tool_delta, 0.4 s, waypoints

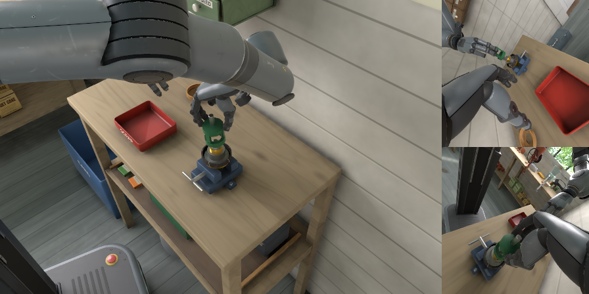R -41 597 642, 0 100 0, -91 0 41, 40, tips 17 17 123, 26 77 125, 6 72 124, -14 43 56. L -215 620 843, 27 94 20, -59 0 81, 88, tips 17 5 124, 28 -99 125, 6 -99 125, -13 -40 67. Base. Camera 788, -3 73 69, 100 4 0

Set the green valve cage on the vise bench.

R496461501501493525485t502519497i499486498m500494498r500499500 L498444505500500500499t500500499i500501500m500500500r500500500 B500500500
